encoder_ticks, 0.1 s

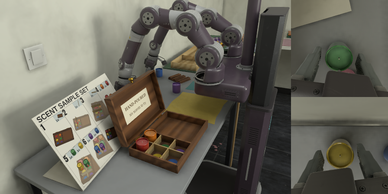R joints -6 55 4 91 5 15 -9, 566 -129 52, 26 5 -97, 18 -98 0, 69. L joints 7 35 34 84 -35 24 95, 485 292 52, 9 24 -97, 94 -34 0, 72. Torso joints 717. Base. Camera -233 1152 650, 49 -75 -45, -85 -52 -6
1978,2669,2093,3087,2105,2218,1945,69,2128,2445,2438,3001,1653,2317,3125,72,717,0,0,2048

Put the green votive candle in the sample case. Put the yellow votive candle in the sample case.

1979,2670,2092,3086,2105,2220,1945,44,2128,2445,2438,3001,1656,2319,3128,44,717,0,0,2048
